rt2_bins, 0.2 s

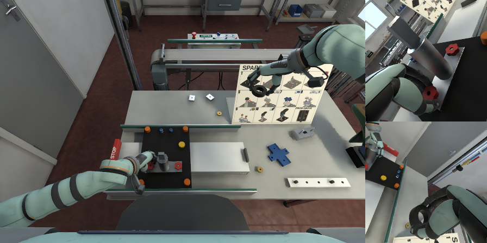R 459 -250 341, 0 0 -100, 50 87 0, 38, tips 13 13 104, 18 63 105, 3 64 105. L 293 128 92, 1 -6 -100, -89 45 -3, 24, tips 13 -20 104, 20 -57 105, 6 -57 105. Base. Head 0 54. Camera 74 1 718, 57 0 -82, 0 -100 0

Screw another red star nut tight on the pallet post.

0 128 128 128 128 128 128 181 128 128 128 128 128 128 128 128 128 127 128 128 129 122 52 225 128 131 129 128 126 128 128 127 128 128 128 128 128 128
